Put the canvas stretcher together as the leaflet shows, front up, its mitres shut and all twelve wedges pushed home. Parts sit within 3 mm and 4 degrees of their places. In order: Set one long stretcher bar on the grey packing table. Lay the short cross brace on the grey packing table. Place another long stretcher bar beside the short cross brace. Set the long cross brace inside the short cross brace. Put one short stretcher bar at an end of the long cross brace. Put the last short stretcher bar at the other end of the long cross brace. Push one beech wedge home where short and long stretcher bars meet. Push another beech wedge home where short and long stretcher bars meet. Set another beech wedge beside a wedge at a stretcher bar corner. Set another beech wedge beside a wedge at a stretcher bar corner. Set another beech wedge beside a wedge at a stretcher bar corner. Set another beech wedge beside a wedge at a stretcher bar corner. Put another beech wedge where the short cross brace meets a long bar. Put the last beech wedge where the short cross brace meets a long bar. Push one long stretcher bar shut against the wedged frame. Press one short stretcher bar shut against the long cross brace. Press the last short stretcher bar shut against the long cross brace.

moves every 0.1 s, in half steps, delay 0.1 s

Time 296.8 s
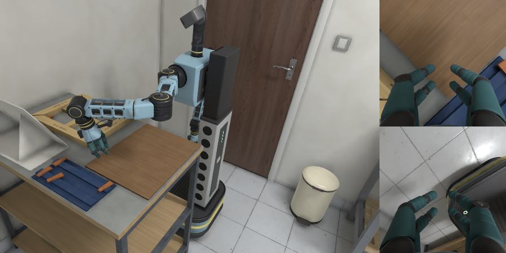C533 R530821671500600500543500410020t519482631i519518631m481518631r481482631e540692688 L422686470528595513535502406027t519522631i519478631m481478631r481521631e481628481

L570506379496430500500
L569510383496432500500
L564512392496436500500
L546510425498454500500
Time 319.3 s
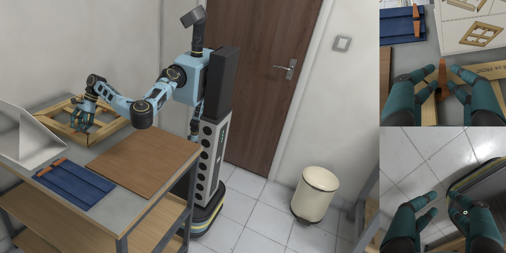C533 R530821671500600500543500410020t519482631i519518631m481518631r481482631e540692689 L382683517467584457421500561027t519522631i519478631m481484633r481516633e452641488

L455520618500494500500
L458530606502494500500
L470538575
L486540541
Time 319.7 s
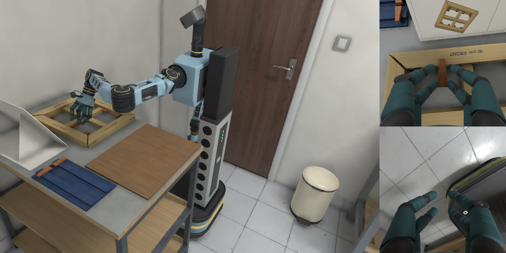C533 R530821671500600500543500410020t519482631i519518631m481518631r481482631e540692689 L374687535470584455418501558027t519522631i519478631m481484633r481516633e435632500

L496530516
hold
L502506500
hold
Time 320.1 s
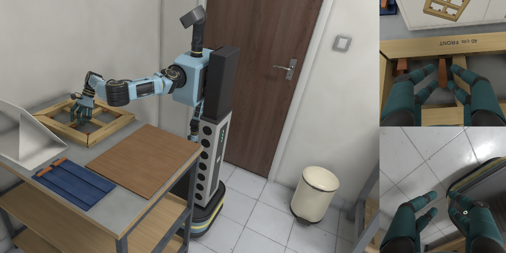C533 R530821671500600500543500410020t519482631i519518631m481518631r481482631e540692689 L373692539470584456418500557027t519522631i519478631m481484633r481516633e433631501

hold
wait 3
L502498498
hold
hold
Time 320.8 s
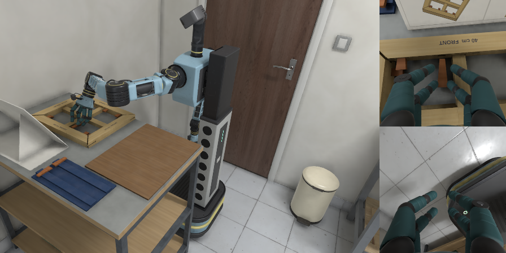C533 R530821671500600500543500410020t519482631i519518631m481518631r481482631e540692689 L373692539469585456418500557027t519522631i519478631m481484633r481516633e433632501

hold
L504498498502502500500
L504498496
L501498492504502500500
L497498488502502500500
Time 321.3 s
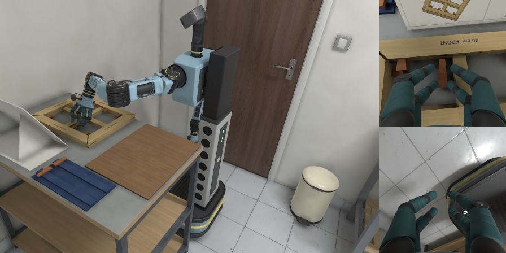C533 R530821671500600500543500410020t519482631i519518631m481518631r481482631e540692689 L373692538469585457419500558027t519522631i519478631m481484633r481516633e434632500

L494498485
L494498485
L495498489
hold
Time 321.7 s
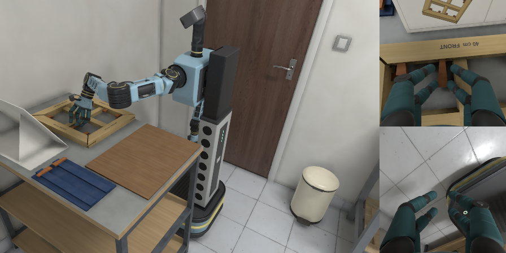C533 R530821671500600500543500410020t519482631i519518631m481518631r481482631e540692689 L372692536469585458419499559027t519522631i519478631m481484633r481516633e435633499

hold
hold
hold
L497498492
L492498485
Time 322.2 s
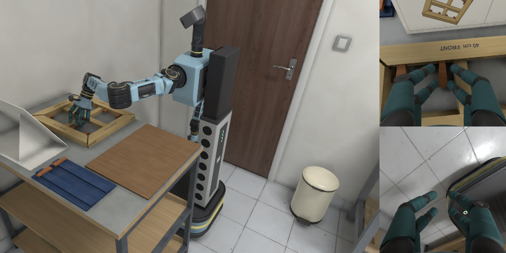C533 R530821671500600500543500410020t519482631i519518631m481518631r481482631e540692689 L372692535469585458419499559027t519522631i519478631m481484633r481516633e435633499

L488498479
L488498479502500500500
hold
hold
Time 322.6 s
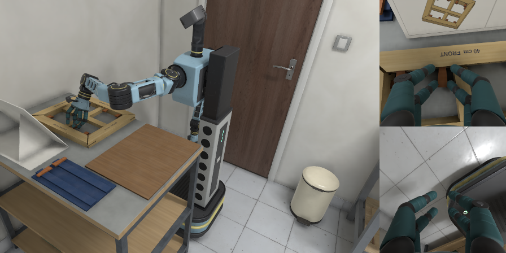C533 R530821671500600500543500410020t519482631i519518631m481518631r481482631e540692689 L369692532469586459419499559027t519522631i519478631m481484633r481516633e436633498

L500498498
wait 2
Lm500488500r500505500
Lm500489500r500508500
Lm500490499r500510500
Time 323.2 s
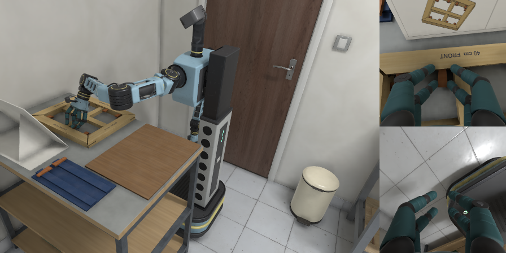C533 R530821671500600500543500410020t519482631i519518631m481518631r481482631e540692689 L369692532469586459419499559027t519522631i519478631m481481633r481517633e437633498

Lm500491499r500505500
Lm500497499r500499499
Lm500500499r500496499
Lm500502500r500495499
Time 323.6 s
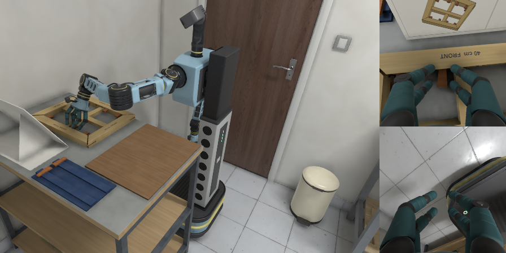C533 R530821671500600500543500410020t519482631i519518631m481518631r481482631e540692689 L369692532469586459419499559027t519522631i519478631m481471632r481522632e437633498

Lm500502500r500498499
Lm500501500
hold
Lr500501500
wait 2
L507500507
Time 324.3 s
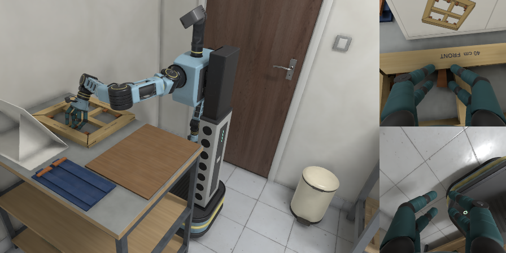C533 R530821671500600500543500410020t519482631i519518631m481518631r481482631e540692689 L369692532469586459419499559027t519522631i519478631m481473632r481519631e437633498

L513502513
L520504516498496498500
L525502513496492498500
L528502503494488495500
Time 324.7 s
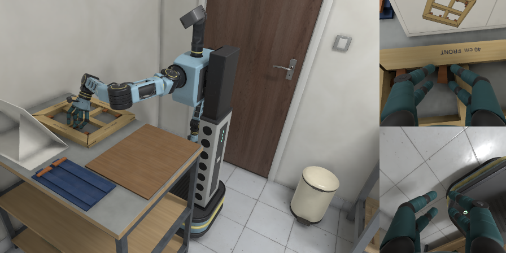C533 R530821671500600500543500410020t519482631i519518631m481518631r481482631e540692689 L372692534470585457418500557027t519522631i519478631m481473632r481519631e436633499

L529500495494486495500
L526498487494486495500
L520498484496488496500
L507498487
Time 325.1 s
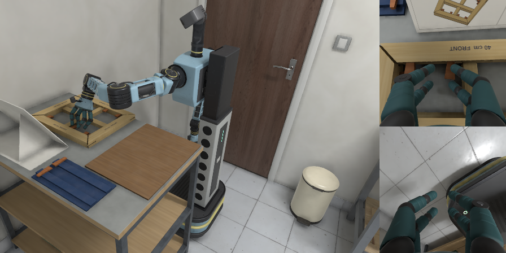C533 R530821671500600500543500410020t519482631i519518631m481518631r481482631e540692689 L376692532475585453414503551027t519522631i519478631m481473632r481519631e436633499

L497498490
L489496495
L486496496
L489496495
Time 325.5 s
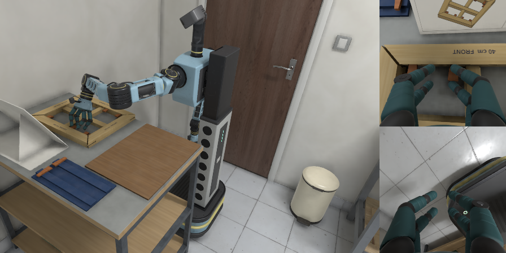C533 R530821671500600500543500410020t519482631i519518631m481518631r481482631e540692689 L374692531477585453413504550027t519522631i519478631m481473632r481519631e435633499

L493496491
hold
hold
L504498502
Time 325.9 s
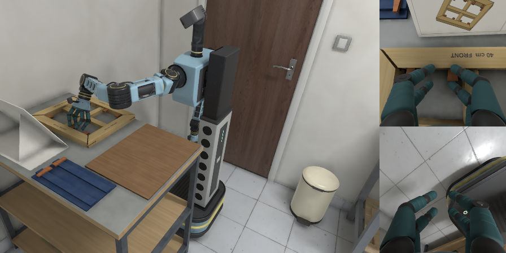C533 R530821671500600500543500410020t519482631i519518631m481518631r481482631e540692689 L373692530477585453413504550027t519522631i519478631m481473632r481519631e435633499

L505496509
L503482512
L495468513e491486511
L484464520e482478520
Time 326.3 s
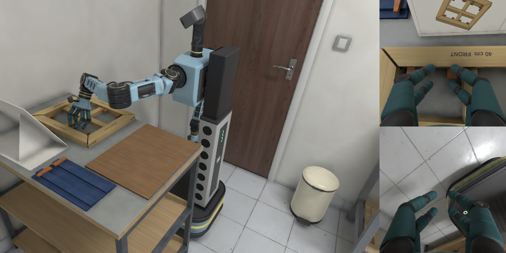C533 R530821671500600500543500410020t519482631i519518631m481518631r481482631e540692689 L373691531477585453413504550027t519522631i519478631m481473632r481519631e435633499

L475470525
L480482522
hold
L497496506
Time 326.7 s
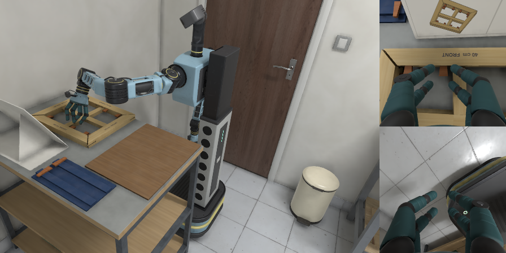C533 R530821671500600500543500410020t519482631i519518631m481518631r481482631e540692689 L369686535477585452413505550027t519522631i519478631m481473632r481519631e431629503

hold
hold
L533492473m500505500r500502500
L564486447
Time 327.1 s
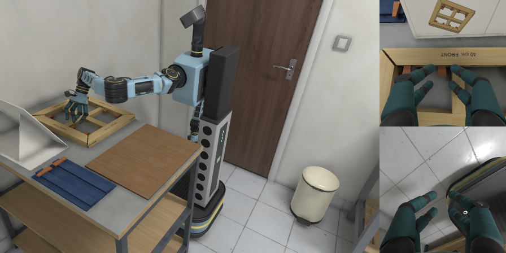C533 R530821671500600500543500410020t519482631i519518631m481518631r481482631e540692689 L370686534477585452413504550027t519522631i519478631m481474632r481520631e432629502

L591484423500498502500
L600484414
L600488410
L595490406500496500500
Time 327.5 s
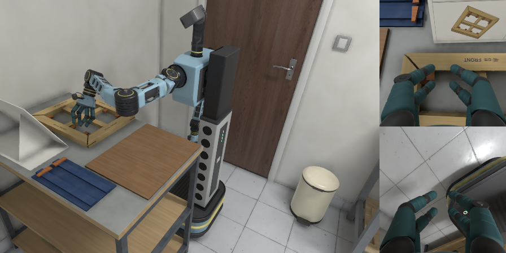C533 R530821671500600500543500410020t519482631i519518631m481518631r481482631e540692689 L383684523476585453413503550027t519522631i519478631m481478632r481521631e443636493

L587492401e628538452
L580494392e633512460
L565494382498496500500e628488470
L546494376498496502500e617484481
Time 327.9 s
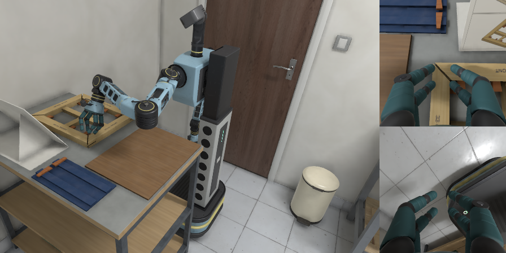C533 R530821671500600500543500410020t519482631i519518631m481518631r481482631e540692689 L397683507476585454413502549027t519522631i519478631m481478632r481521631e464644484

L516496373e590490490
L490500374498496502500e555494496
L461504379e518496498
L442506387500498502500e486498500
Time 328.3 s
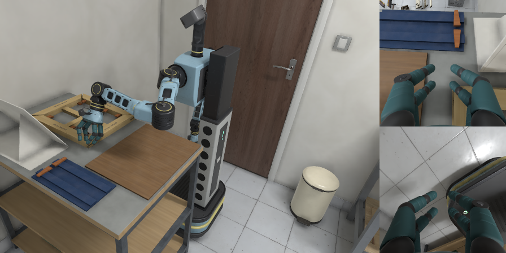C533 R530821671500600500543500410020t519482631i519518631m481518631r481482631e540692689 L398683484477585453412502547027t519522631i519478631m481478632r481521631e481642481

L425506395e460494502
L414506404500498504500e443494504
L407508409e427494508
L403508415
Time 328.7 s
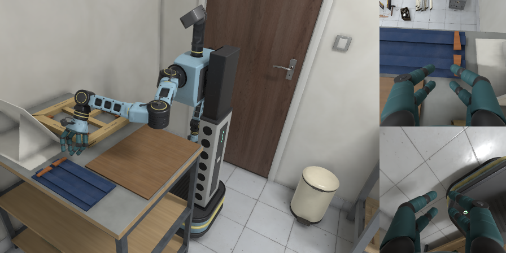C533 R530821671500600500543500410020t519482631i519518631m481518631r481482631e540692689 L385685467477585453411501546027t519522631i519478631m481478632r481521631e473641482

L402510421
L409512430498500504500
L435508451
hold
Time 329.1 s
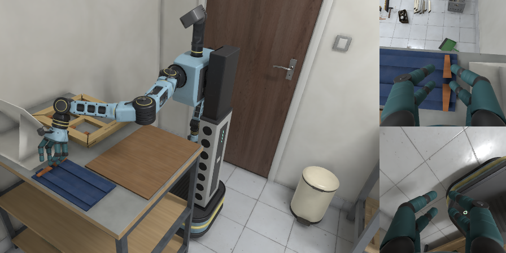C533 R530821671500600500543500410020t519482631i519518631m481518631r481482631e540692688 L370687455477585453411501545027t519522631i519478631m481478632r481521631e459639485

L489498493498500504500
hold
hold
hold
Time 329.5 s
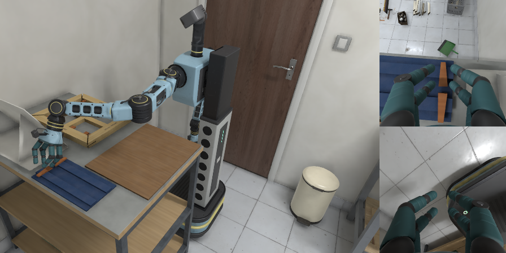C533 R530821671500600500543500410020t519482631i519518631m481518631r481482631e540692688 L369687454476585452411500545027t519522631i519478631m481478632r481521631e458638485

hold
hold
L500498502
hold
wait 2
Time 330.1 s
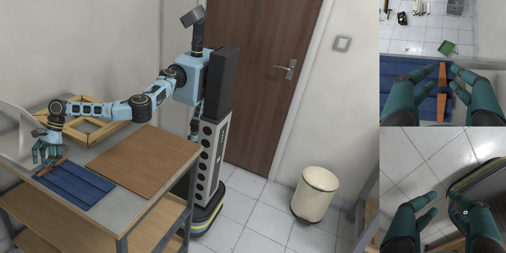C533 R530821671500600500543500410020t519482631i519518631m481518631r481482631e540692688 L368687454476585452411500545027t519522631i519478631m481478632r481521631e458638485

hold
L504514502
L504530502
L504536502
L504530500
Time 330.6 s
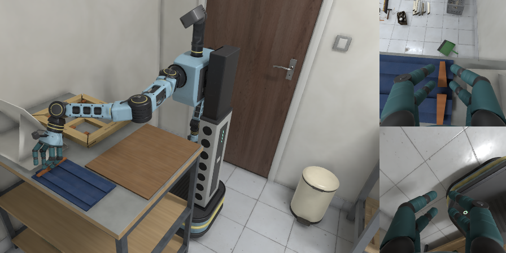C533 R530821671500600500543500410020t519482631i519518631m481518631r481482631e540692688 L368691454476584452411500545027t519522631i519478631m481478632r481521631e458638485

L504518500
hold
hold
hold
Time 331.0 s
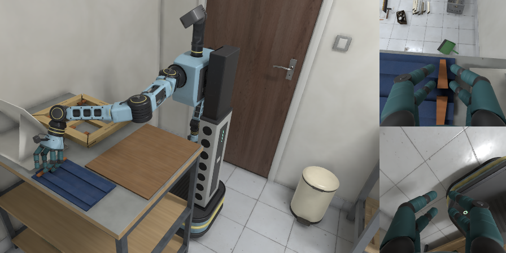C533 R530821671500600500543500410020t519482631i519518631m481518631r481482631e540692688 L369693454476585452411500545027t519522631i519478631m481478632r481521631e458638485

hold
Lm500512499r500489499
hold
Lm500512498r500488499
Lm500513497r500488498
Lm500514496r500487497
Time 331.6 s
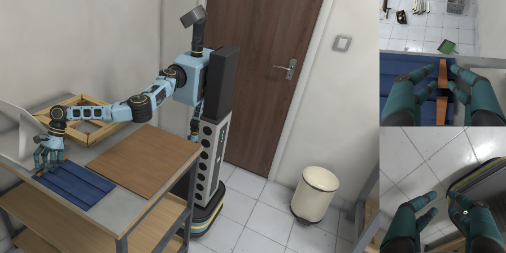C533 R530821671500600500543500410020t519482631i519518631m481518631r481482631e540692688 L369693454476585452411500545027t519522631i519478631m481484632r481517632e458638485

hold
Lr500487496
hold
hold
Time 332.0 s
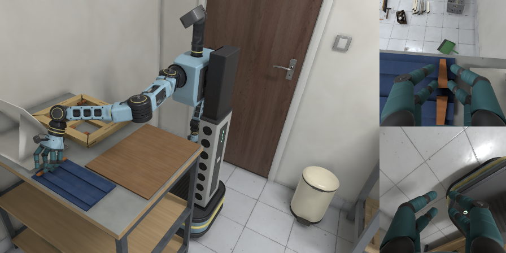C533 R530821671500600500543500410020t519482631i519518631m481518631r481482631e540692688 L369693454476585452411500545027t519522631i519478631m481484633r481516633e458638485

L502482502
L507468507
L535460530e538512488
L568462558e566514481
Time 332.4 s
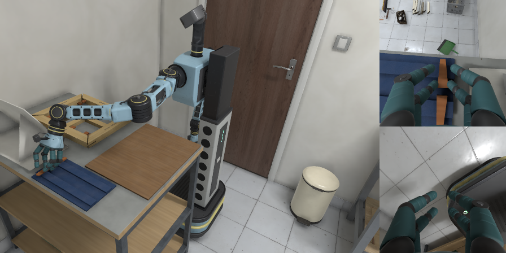C533 R530821671500600500543500410020t519482631i519518631m481518631r481482631e540692688 L369692454476585452411500545027t519522631i519478631m481484633r481516633e458638485

L594468581e585518479
L605476592e586512483
L606484596500498498500e582516489
L606488600
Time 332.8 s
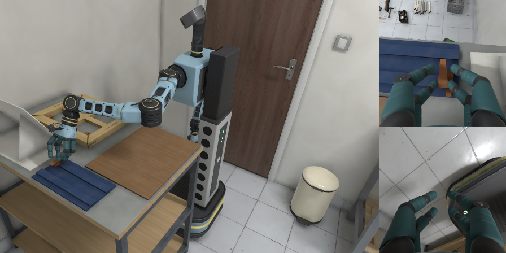C533 R530821671500600500543500410020t519482631i519518631m481518631r481482631e540692689 L383686467475584452411499545027t519522631i519478631m481484633r481516633e474641482

L601490604
L599490609e550506499
L590492614e530506501
L577490621502498498500e506496501
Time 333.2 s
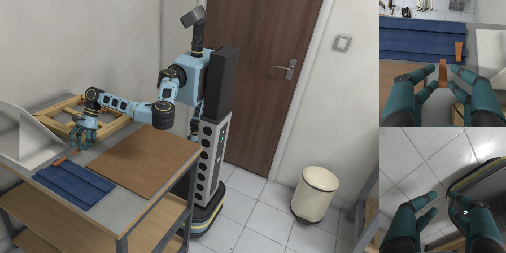C533 R530821671500600500543500410020t519482631i519518631m481518631r481482631e540692689 L399684485475584452411499545027t519522631i519478631m481484633r481517633e483642481

L558490629e466468500
L536492635500496498500e426444498
L503496637e379448507
L471500634
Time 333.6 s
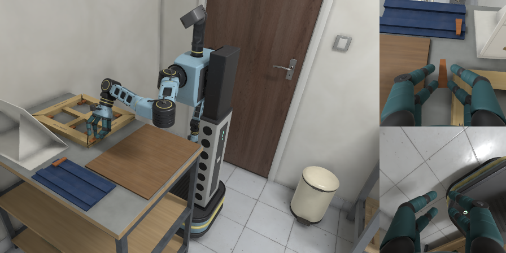C533 R530821671500600500543500410020t519482631i519518631m481518631r481482631e540692689 L407682505475584451410499544027t519522631i519478631m481484633r481517633e475636481

L438502624
L415504613
L400504602
L392506591502500500500
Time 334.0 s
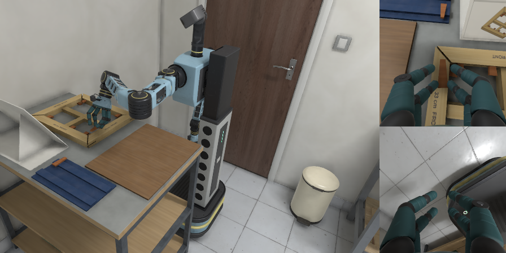C533 R530821671500600500543500410020t519482631i519518631m481518631r481482631e540692689 L399683523477584451410500543027t519522631i519478631m481484633r481517633e455634487

L384508582
L379508575502500502500e400500588
Re502500500 L376510569e411496593
L374510565
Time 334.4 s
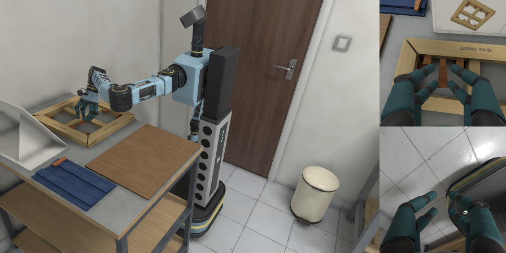C533 R530821671500600500543500410020t519482631i519518631m481518631r481482631e540692688 L378684538478585451409501542027t519522631i519478631m481484633r481517633e431635504

L377516561500500504500
L387522556
L421532538
L458536520
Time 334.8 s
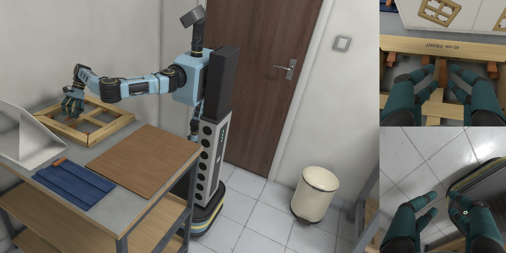C533 R530821671500600500543500410020t519482631i519518631m481518631r481482631e540692689 L358688548479584451409501541027t519522631i519478631m481484633r481517633e420635520

L485528504
hold
L500506498
hold
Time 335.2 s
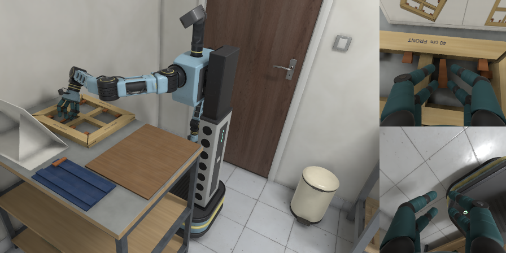C533 R530821671500600500543500410020t519482631i519518631m481518631r481482631e540692689 L354692549478584451409500542027t519522631i519478631m481484633r481517633e419636521

hold
hold
L502498498504502498500
L500496496508502497500
